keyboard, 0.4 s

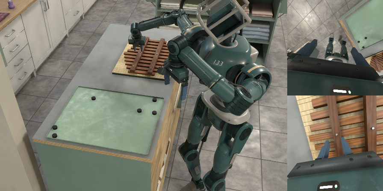R -53 1213 2006, 6 94 34, 98 0 -19, 37. L 118 850 1086, 0 100 0, -49 0 87, 110. Base. Camera 1297, -1 63 78, 100 1 0

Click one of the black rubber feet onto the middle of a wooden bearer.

R> a47 r6 s76 k1 q15 l1
